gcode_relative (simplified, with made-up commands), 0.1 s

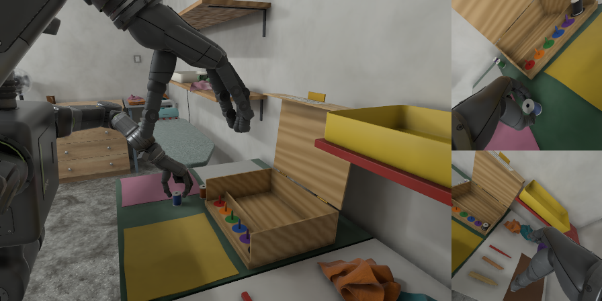R 346 -366 408, 0 0 -100, 100 0 0, 96, tips 15 -12 123, 21 106 124, 4 106 125, -13 107 122, -28 104 102. L 419 163 42, 0 0 -100, -97 25 0, 34, tips 15 -21 124, 24 -70 126, 6 -70 125, -10 -40 66, -22 -39 59. Base. Camera 255 -709 492, 35 88 -32, 93 -37 -1

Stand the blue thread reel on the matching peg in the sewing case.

T2 G91 G1 X0.0 Y0.0 Z0.0 A0.0 B0.0 C0.0 S26.8
T2 M100 (thumb) -0.2 -0.9 0.0
T2 M100 (index) 0.0 1.7 0.0
T2 M100 (middle) 0.0 1.7 0.0
